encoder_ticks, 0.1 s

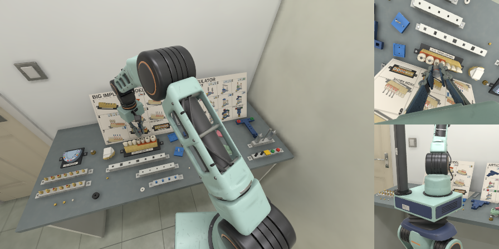R joints -34 49 8 77 -7 55 -6, 498 370 138, -1 0 -100, -75 66 0, 16. Torso joints 407. Base. Camera -1 133 741, 67 -2 -74, -3 -100 0
1665,2605,2135,2919,1971,2677,1977,16,407,0,0,2048

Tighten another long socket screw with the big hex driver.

1706,2611,2205,2921,1904,2683,1713,0,407,0,0,2048
